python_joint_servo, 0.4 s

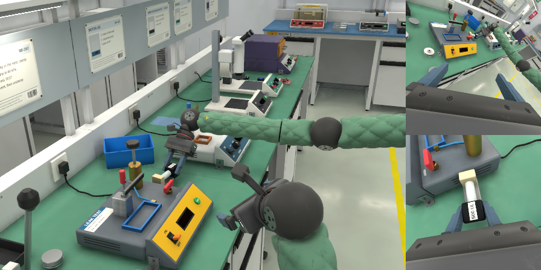R joints 71 -1 -48 33 -92 81 -77, 1038 137 907, -11 70 -71, 99 16 1, 44. L joints -2 44 51 140 -88 91 16, 480 490 1179, 73 -49 -48, -36 -87 34, 110. Torso joints 666. Camera 103 1077 1640, 58 -70 -41, -77 -63 -1
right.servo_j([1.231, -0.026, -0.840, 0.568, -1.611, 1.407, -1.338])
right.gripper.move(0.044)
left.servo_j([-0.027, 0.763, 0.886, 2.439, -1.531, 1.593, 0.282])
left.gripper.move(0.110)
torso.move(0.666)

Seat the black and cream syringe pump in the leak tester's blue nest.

right.servo_j([1.242, -0.009, -0.837, 0.600, -1.602, 1.426, -1.313])
right.gripper.move(0.034)
left.servo_j([-0.028, 0.763, 0.885, 2.438, -1.531, 1.592, 0.281])
